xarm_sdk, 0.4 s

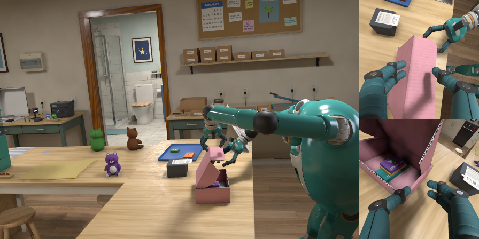R 500 -108 110, 72 38 -58, 61 -74 28, 33, tips 0 -25 145, 12 24 146, -12 25 147. L 533 28 241, 0 -55 -84, -99 -11 7, 52, tips 0 35 145, 12 -34 147, -12 -34 147. Base. Camera 479 1663 732, 13 -97 -21, -99 -11 -8
right.set_servo_cartesian([500.0, -107.7, 110.3, 154.0, -50.1, 60.3])
right.set_gripper_position(220)
right.move_thumb(0.0, -25.3, 145.4)
right.move_index(11.5, 24.2, 146.4)
right.move_middle(-11.5, 24.7, 146.9)
left.set_servo_cartesian([533.0, 28.0, 240.8, 175.1, -32.9, -81.0])
left.set_gripper_position(354)
left.move_thumb(0.0, 35.2, 145.3)
left.move_index(11.5, -34.2, 147.0)
left.move_middle(-11.5, -34.5, 146.8)
base.move(0.0, 0.0, 0.0)

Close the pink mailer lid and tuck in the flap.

right.set_servo_cartesian([504.2, -107.8, 110.3, 154.2, -46.4, 61.3])
right.set_gripper_position(221)
right.move_thumb(0.0, -25.4, 145.4)
right.move_index(11.5, 24.3, 146.3)
right.move_middle(-11.5, 24.8, 146.8)
left.set_servo_cartesian([544.9, -9.5, 237.0, 174.0, -30.4, -83.7])
left.set_gripper_position(352)
left.move_thumb(0.0, 35.3, 145.2)
left.move_index(11.5, -34.2, 146.9)
left.move_middle(-11.5, -34.5, 146.7)
